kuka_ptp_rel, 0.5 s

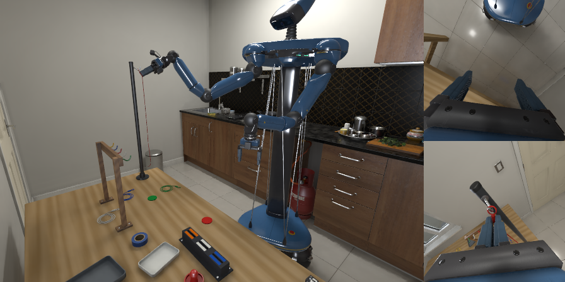R joints 54 57 88 21 -85 -170, 565 -751 659, 77 -45 -45, -62 -70 -36, 7. L joints -36 32 69 0 -102 36, 522 -102 201, 0 0 -100, 0 100 0, 94. Torso joints 800. Base. Camera 1591 176 633, -87 -41 -28, -42 91 0

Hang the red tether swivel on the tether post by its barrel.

R: PTP_REL {A1 -0.05, A2 0.02, A3 0.11, A4 -0.06, A5 -0.15, A6 0.06}
R: GRIP(43.4)
